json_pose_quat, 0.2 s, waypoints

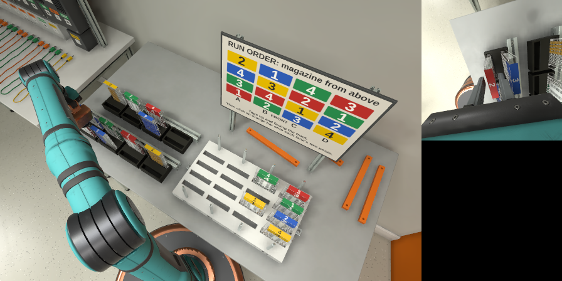R 266 622 124, 0 0 -100, 100 6 0, 29. Base. Camera 154 -116 905, 37 31 -88, 59 -81 -3
{"arm": {"position": [0.266, 0.622, 0.124], "rotation": [0.000, 0.684, 0.730, -0.002], "gripper": 0.029}, "base": [0.000, 0.000, 0.000]}

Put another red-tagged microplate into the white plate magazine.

{"arm": {"position": [0.265, 0.621, 0.124], "rotation": [0.000, 0.684, 0.730, -0.001]}}
